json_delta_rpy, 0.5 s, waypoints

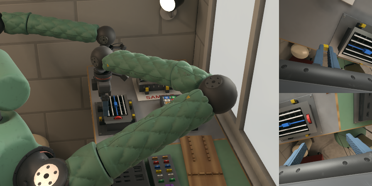R 528 18 172, 0 0 -100, -64 -77 0, 110. L 750 224 120, 1 0 -100, -53 -85 -1, 13. Base. Camera -450 -1016 1127, 64 55 -54, 66 -75 1

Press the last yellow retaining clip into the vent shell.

{"right": {"position": {"x": -0.1, "y": 0.1, "z": 0.0}}, "left": {"position": {"x": -105.7, "y": -42.3, "z": -17.9}, "rotation": {"roll": -0.2, "pitch": 0.2, "yaw": -7.4}, "grip": 0.00}}
